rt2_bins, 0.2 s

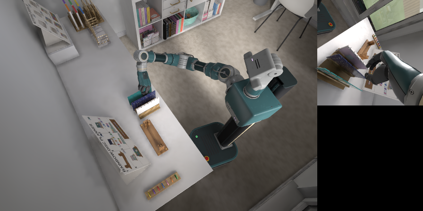R 539 -335 965, 41 9 -91, -24 97 -2, 15, tips 15 32 124, 23 62 125, 6 62 125, -10 40 66, -21 39 60. Base. Camera 629 312 1990, -13 -44 -89, -95 32 -1

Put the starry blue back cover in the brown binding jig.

0 128 129 122 128 128 128 215 128 128 128 128 128 128 128 128 128 128 128 128 128 128 128 128 128 128
